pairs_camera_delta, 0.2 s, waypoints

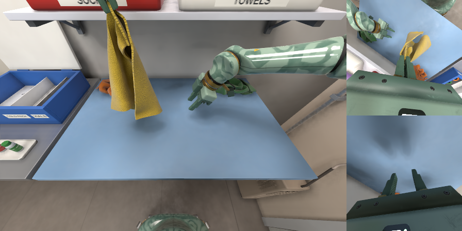R 79 -54 500, -41 47 78, 0 85 -52, 40. L -113 -197 199, 26 50 83, -91 41 4, 4. Base. Head 0 50. Camera 1230, 0 -64 -77

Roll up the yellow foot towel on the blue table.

R: position x=+0 y=+1 z=+0 rotation rx=+0.1 ry=+0.0 rz=+0.0 | L: position x=-1 y=+0 z=-1 rotation rx=-2.4 ry=-5.2 rz=-7.4 grip=-4
